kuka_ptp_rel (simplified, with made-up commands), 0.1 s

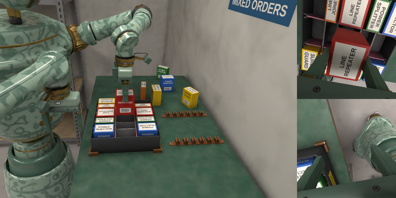R joints 97 25 -79 124 -133 125 105, 381 -60 127, 1 0 -100, -76 -64 0, 86. L joints -50 136 72 120 137 -98 142, 438 176 169, 0 0 -100, 65 -76 0, 57. Torso joints 231. Base. Camera 892 -378 558, -46 74 -49, 83 55 5

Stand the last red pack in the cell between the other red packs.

R: PTP_REL {A1 0.40, A2 -0.01, A3 0.29, A4 0.17, A5 0.24, A6 0.30, A7 0.04}
L: PTP_REL {A1 0.84, A2 0.39, A3 -1.26, A4 0.21, A5 -0.51, A6 1.39, A7 -0.49}
L: GRIP(52.3)
SET_torso({t1 -2.5})
